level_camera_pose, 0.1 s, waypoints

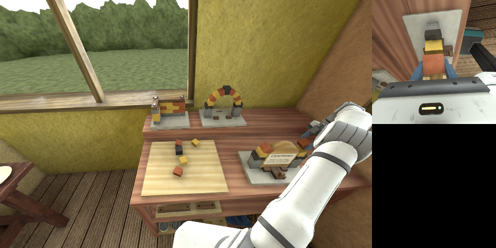R 643 534 481, -35 94 0, 3 0 -100, 48. Base. Head 8 39. Camera 753, 0 63 77, 100 0 0
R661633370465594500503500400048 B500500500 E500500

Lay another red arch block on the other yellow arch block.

R660636370467594499502500400040 E502500
